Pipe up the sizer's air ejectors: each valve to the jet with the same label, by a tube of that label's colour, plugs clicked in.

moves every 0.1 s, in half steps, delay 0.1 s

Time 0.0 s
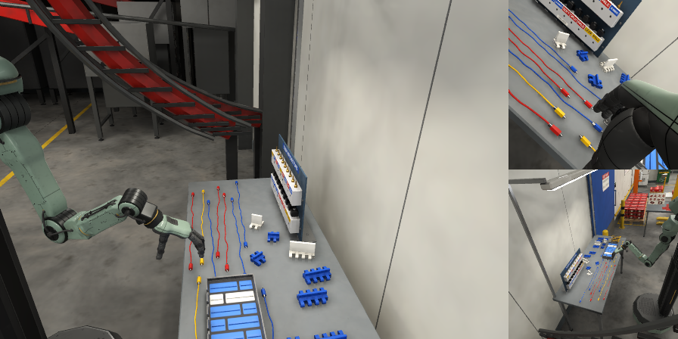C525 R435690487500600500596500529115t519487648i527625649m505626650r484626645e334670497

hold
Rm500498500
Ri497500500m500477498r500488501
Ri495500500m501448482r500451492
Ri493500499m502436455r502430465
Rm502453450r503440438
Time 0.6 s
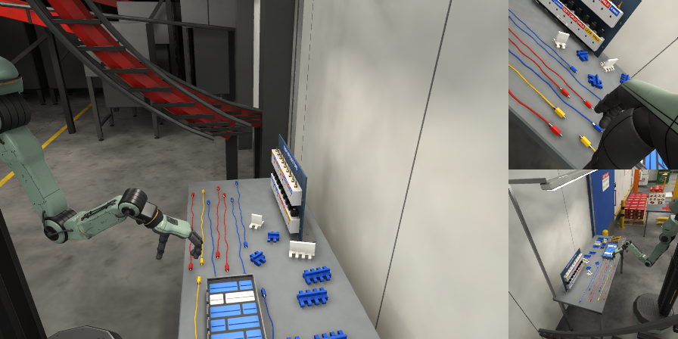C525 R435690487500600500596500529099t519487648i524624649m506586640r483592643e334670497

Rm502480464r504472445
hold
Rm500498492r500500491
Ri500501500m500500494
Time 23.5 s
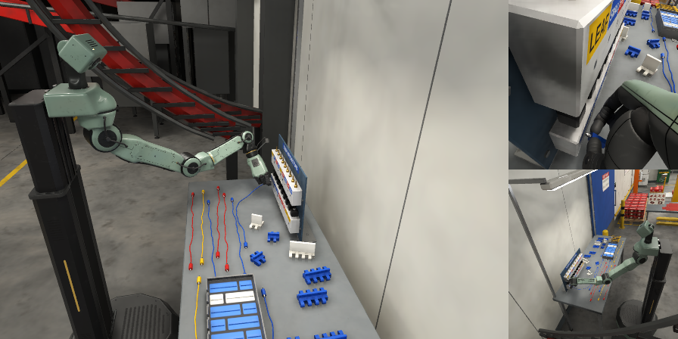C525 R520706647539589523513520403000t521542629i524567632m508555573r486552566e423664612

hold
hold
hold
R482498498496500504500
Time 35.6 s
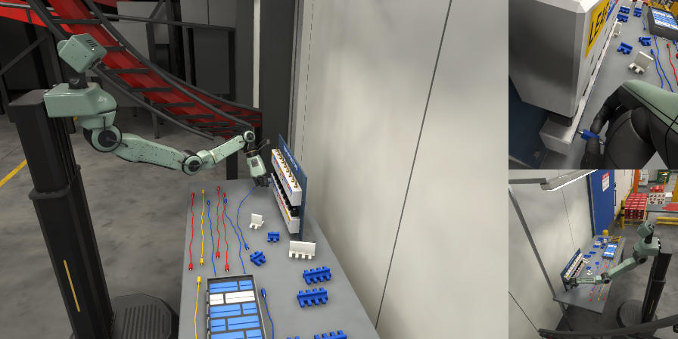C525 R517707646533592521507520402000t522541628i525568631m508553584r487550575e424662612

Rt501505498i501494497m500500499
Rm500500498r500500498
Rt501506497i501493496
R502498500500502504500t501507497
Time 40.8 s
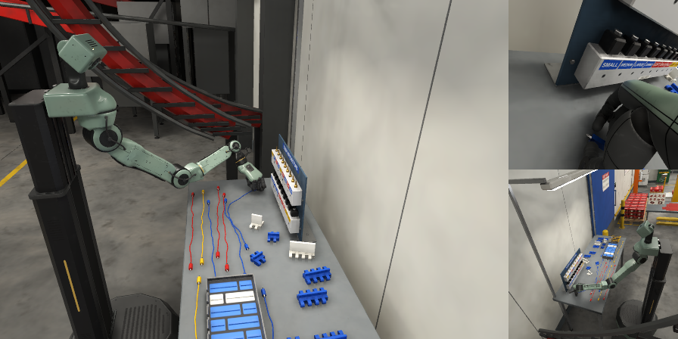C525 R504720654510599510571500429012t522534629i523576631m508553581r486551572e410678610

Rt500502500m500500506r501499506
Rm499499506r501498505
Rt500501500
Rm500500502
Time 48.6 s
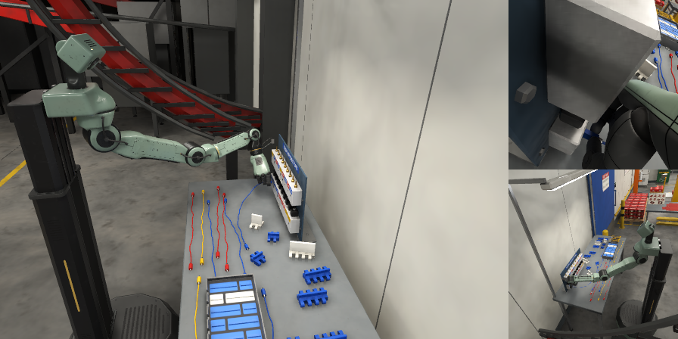C525 R519706646522595521511519402000t521543628i524568632m508554576r486552567e429652614

R498500500i500501500
R486498498t500499500i500501500
R474492498t500499500i500501500
R462476495500498502500t500497500i500503500
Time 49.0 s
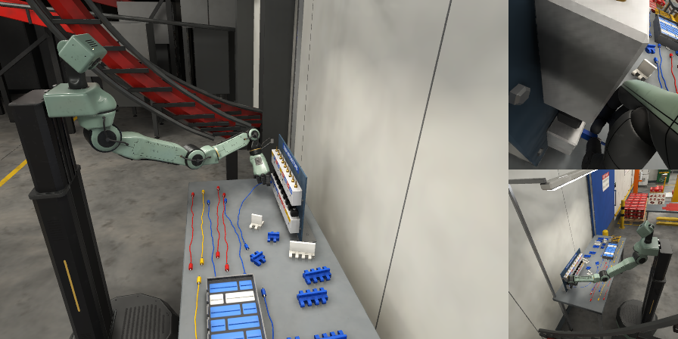C525 R518706646522595521511519402001t521542629i524569632m508554576r486552567e428656613

R458462495502492502500t500493500i499508499m500499504r500499503
R462472493506476504500t501492501i499509499m500500507r500499506
R466488494510462508500t501495500i499506499m500500507r500499506
R466498490510452508500t501499500i500502499m500500507r500499507
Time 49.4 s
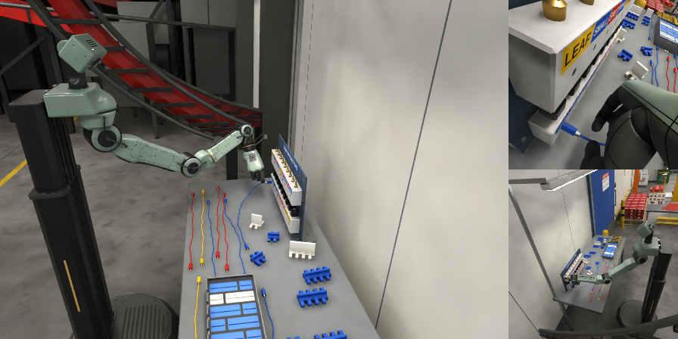C525 R508699645517595527523522405011t521535629i523577631m508554581r486551572e421669609

R462498487508444504500m500499506r500499506
R456500483508440502500m500499505r501498505
R450506477506438498500
R442516473504434494500
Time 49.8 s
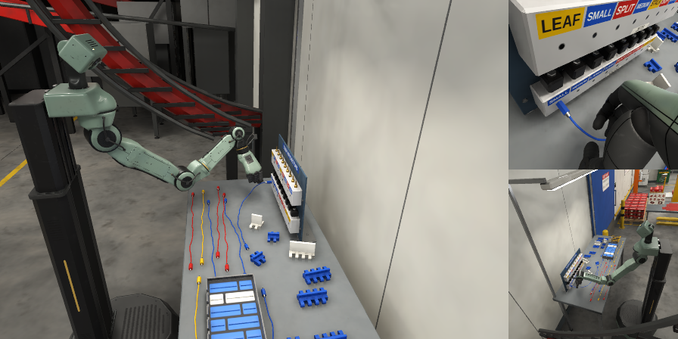C525 R500699643503593536555528421011t522535629i523578631m508553588r486549578e416679602

R436528469502434490500r500500501
R430534467500434486500
R424538465498438482500
R423540463498442480500
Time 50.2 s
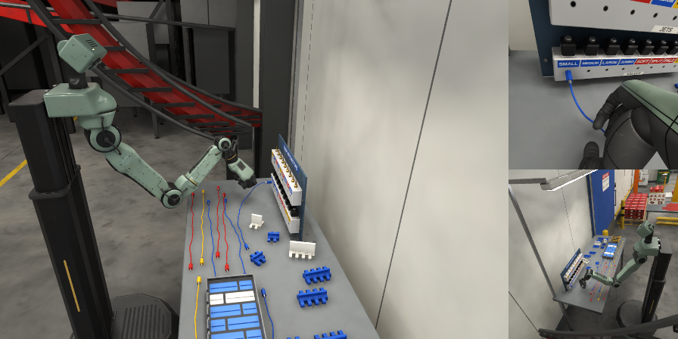C525 R486704637492593536588523459011t522535629i523578631m508553589r487548580e402695588

R421534463498444478500
R422526465496450478500
R436516473496462482500
R456508481498476488500
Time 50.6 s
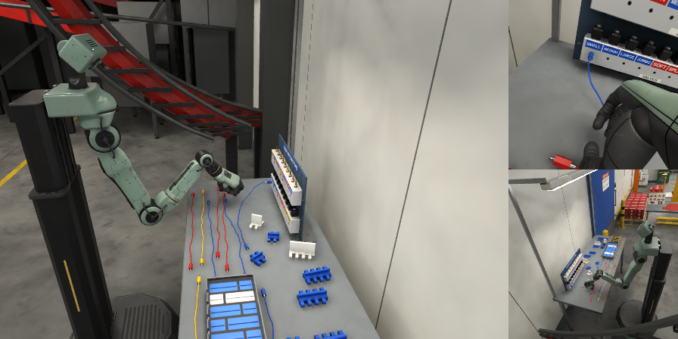C525 R467712628495595530600504502011t522535629i523578631m508553589r487548580e377708571

R480504490500488494500
hold
R500500500
hold
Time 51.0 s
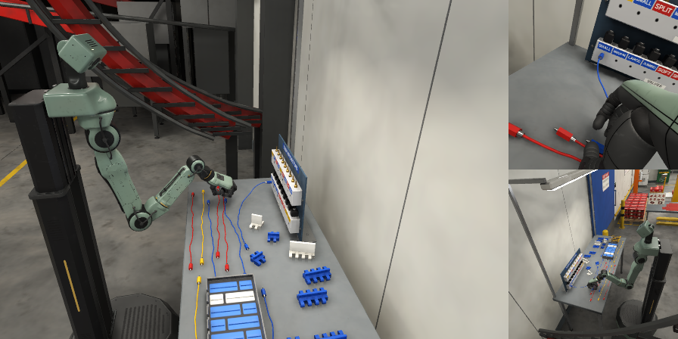C525 R462712626497596529599500510011t522535629i523578631m508553589r487548580e373709569

R500500504
R500508518500506504500
R499520536500510510500
R497528544500512512500
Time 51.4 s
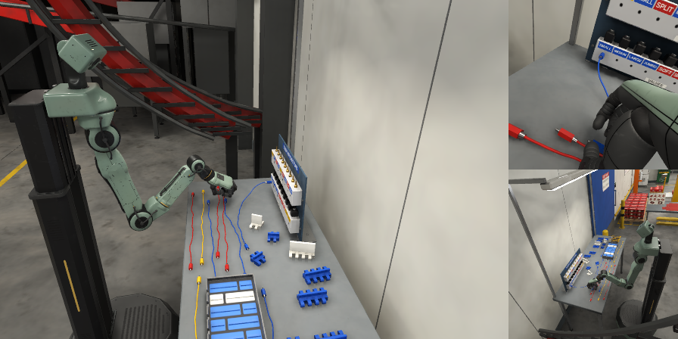C525 R462713627496596529600501508011t522535629i523578631m508553589r487548580e373709570

R497530540498510510500
R498528526500506506500
R500524510
R500516502
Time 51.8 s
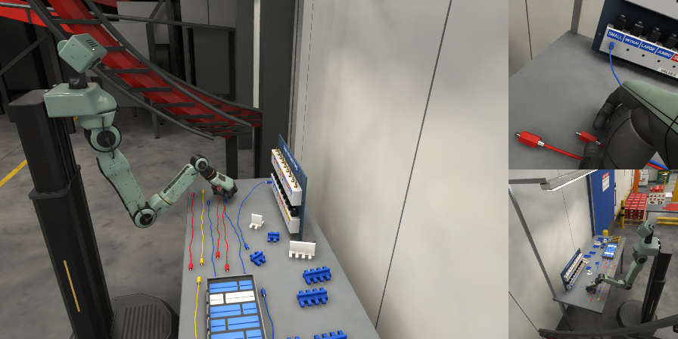C525 R462720636491595529600509501011t522535629i523578631m508553589r487548580e375708573

R500504500500500500500
hold
hold
Rt501501500i500499500
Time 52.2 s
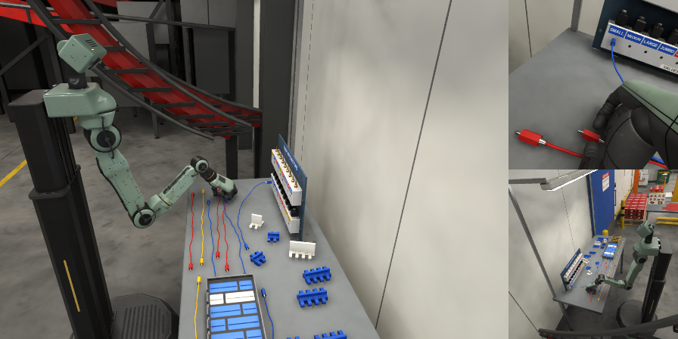C525 R462721636491595529600509501011t522535629i524578630m508553589r487548580e375708573

Rt500504500i500496500
hold
Rt500504500i500496501
Ri500496501
Ri500496501
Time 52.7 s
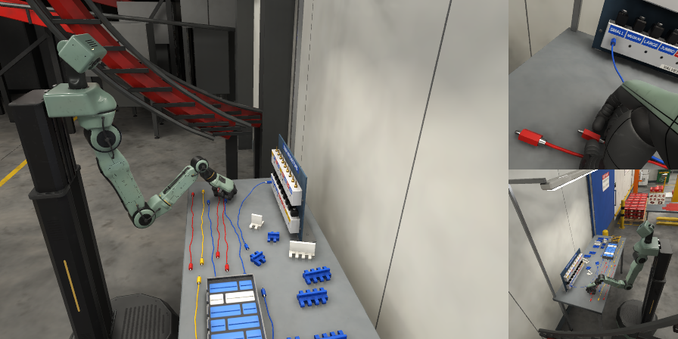C525 R462721636491595529600509501005t522539629i524573630m508553589r487548580e375708573

Rt500501500i501495500
Rt500503500i501495500
Rt500501500i500499500
Rt500503498i500497498r500500499
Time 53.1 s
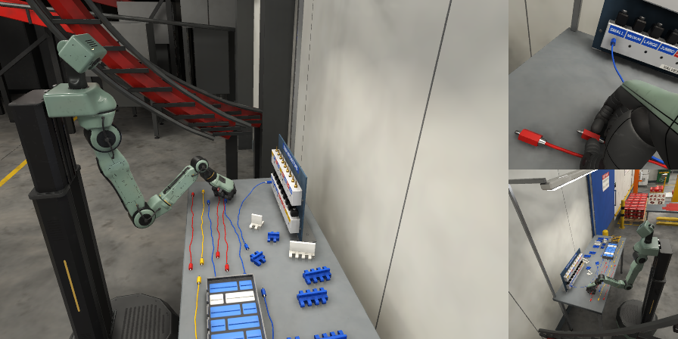C525 R462721636491595529600509501001t522540629i525569631m508553589r487548580e375708573

Rm500500498r500500497
R500484500t501504498i501496498m500500496
R504462500500502500500r500500497
R522444492500512500500m500500497r500501497
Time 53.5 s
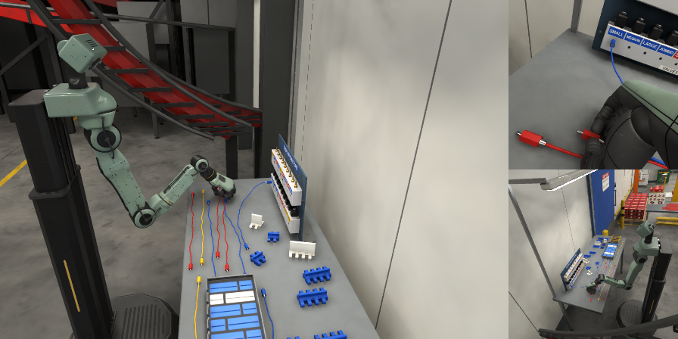C525 R462719636491595529600509501000t522541628i525568630m508553586r487548577e375708573

R546436483502522500500t500504499i500496499m500500497
R570432471504536500500t500505498i500495498m500500496r500500497
R585432463504546502500i501495498m500500496r500500497
R587430455504550500500t500506497i501494497m500500496r500500497
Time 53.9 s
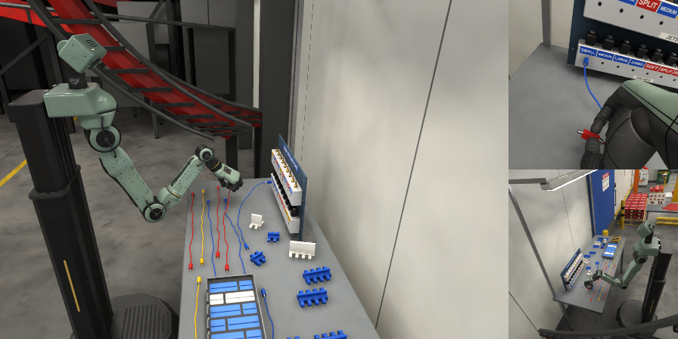C525 R474705631498594533598509480000t522542628i524568631m508553582r487549574e386705579

R585426451506552498500t500507497i501493496m500500496r500501497
R579422445508554496500t501508497m500501497r500501497
R573422443508554496500i502492496
R567440443508554498500t501509496i502491495r499501499
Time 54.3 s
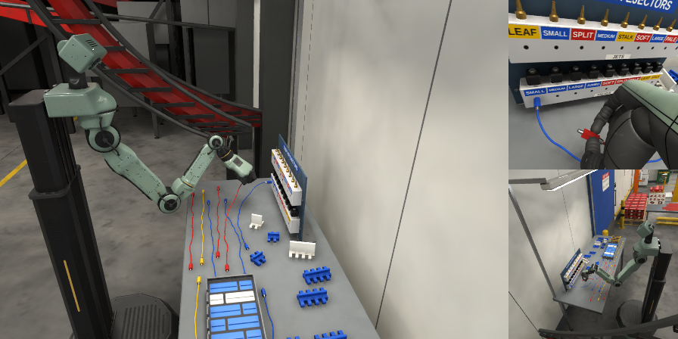C525 R492688620512592536582511444000t523542628i524568631m508553578r487550570e402696585

R559466443508556502500i502490495
R549510445506556506500t501510496
R541550449504556508500i502489494r500501499
R531576450502556510500
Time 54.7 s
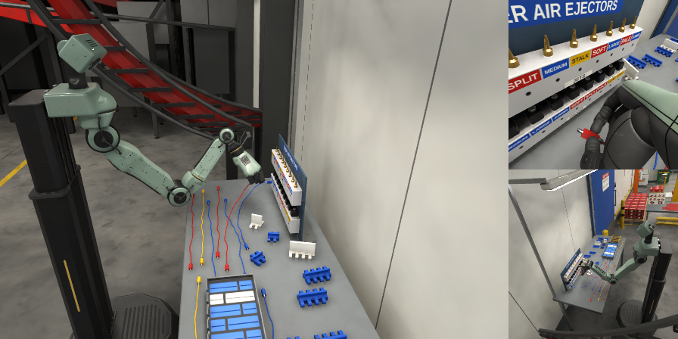C525 R506687606525591533547518414000t523543629i525568631m508554577r486551569e415688586

R527584452500554510500
R531574462498540506500t501511495i502488493m500500499r500500499
R536558477498526502500
R538538491498514500500
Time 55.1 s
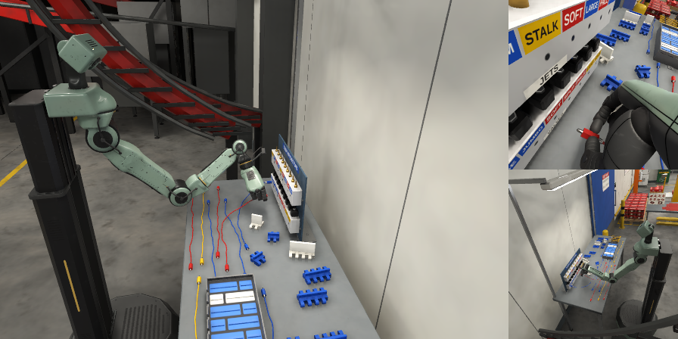C525 R512702598529592525519520404000t523543629i526568631m508554577r486552568e416687585

R536524500
R522512504500500500500
R508504502
Rt500509496i500489494m500500499
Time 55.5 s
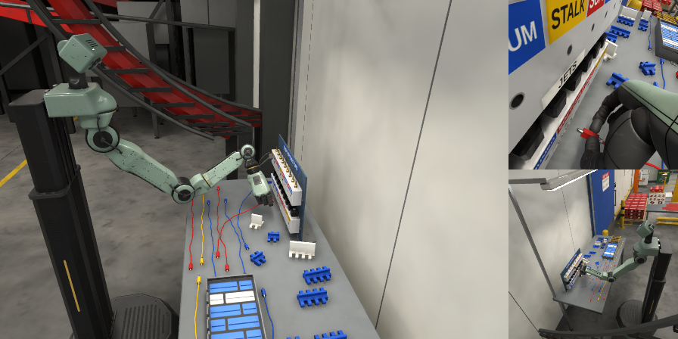C525 R519707597529593523515519403000t523543629i526568631m508554576r486552568e420684585

Rt500505498i500492496
Rt500504498i500494496
hold
hold
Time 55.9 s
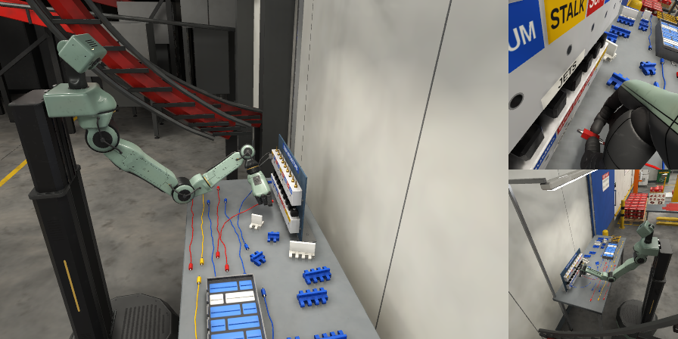C525 R519707597530593523515519403000t523542629i524568631m508554575r486552568e420684585

R510498502500498502500
R520496504498496502500
R522498504
R518500502
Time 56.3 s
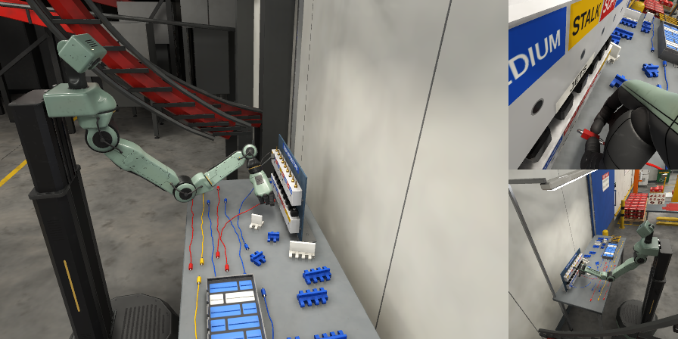C525 R522706598528593523516519403000t523542629i524568631m508554575r486552568e422681586

R514500502
R510498502
R506498500
Rt501506498i502493496
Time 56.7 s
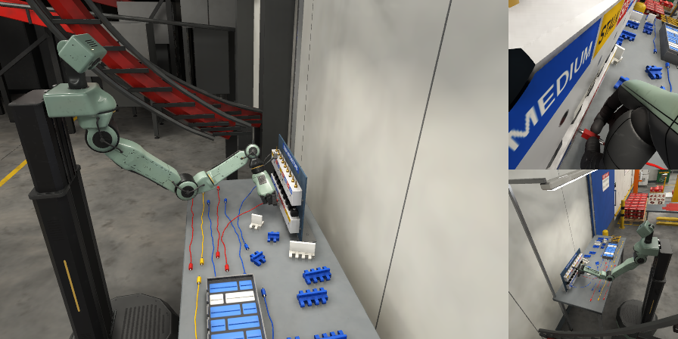C525 R524706598528593523516519403000t522542629i524568631m508554575r486552568e424680586

R504500502t501507497i502492495
Rt501508497i502491495
Rt502509496i502490494
R502498502500500502500t502512494i502487492m500500501
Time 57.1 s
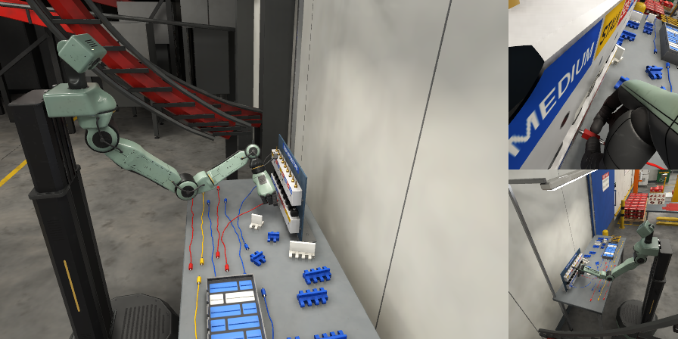C525 R524706598528593523516519403000t522542629i525568631m508554575r486552568e424680586

R502496504500504508500t503519489i504480487r500500501
R504494504500506514500t504524486i505476483
R508496504498504510500
R514498506t504524486r500500499
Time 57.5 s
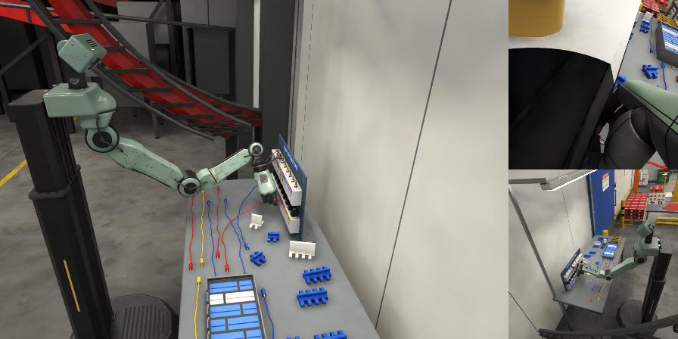C525 R524706598523595522512519403000t522543628i524568631m508554576r486552568e427676587

R518498506500500500500m500500499
R522500506
R524500508
R526500508
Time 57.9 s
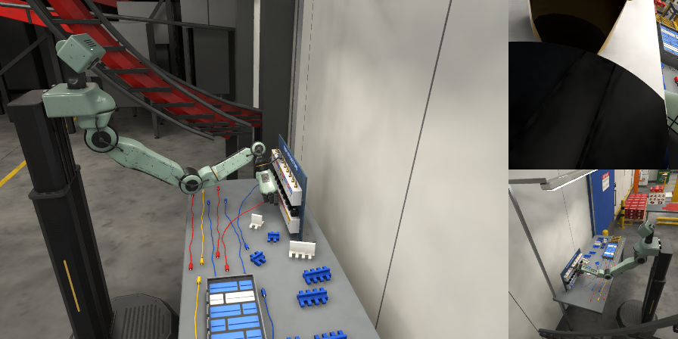C525 R525706599522595521511519402000t520544628i524568632m508554576r486551567e429673588

R526500508
hold
R510500504502500494500
R502498502502500486500
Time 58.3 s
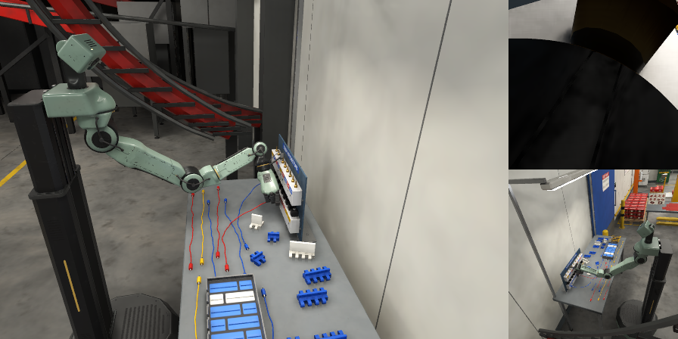C525 R527706599523595521511519402000t518544628i524569632m508554575r486551567e430672588

R498500502502498480500
R496500500502498478500
R496498500502500484500
hold
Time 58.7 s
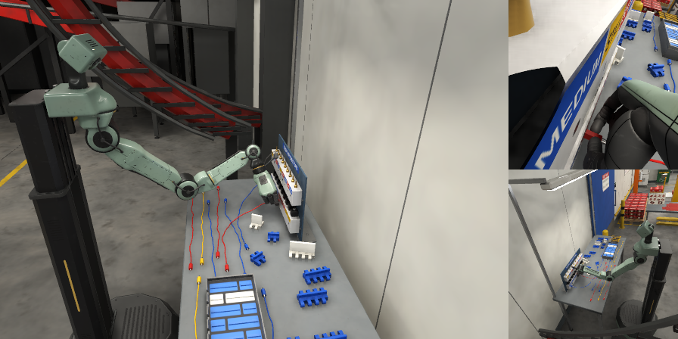C525 R527706599535591523514519403000t520544628i524568632m508554575r486551567e424679586

hold
Rt505519489i505479486
R498498500t502508497i502491496
Rt500499500i501500500
R496500500i500501500
